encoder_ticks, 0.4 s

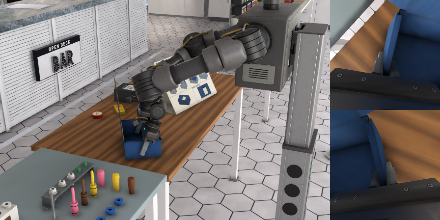R joints 71 -9 -123 40 -39 0 -63, 637 16 26, 28 17 -94, 53 -84 0, 9. L joints 67 23 -106 90 -68 -41 10, 511 214 32, 29 18 -94, 53 -85 0, 9. Torso joints 847. Base. Camera -249 1702 924, 37 -85 -39, -92 -40 -1
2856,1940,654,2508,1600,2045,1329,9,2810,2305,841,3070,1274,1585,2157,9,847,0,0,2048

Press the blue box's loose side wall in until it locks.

2847,1940,652,2501,1615,2040,1327,0,2801,2303,836,3051,1294,1583,2136,8,847,0,0,2048
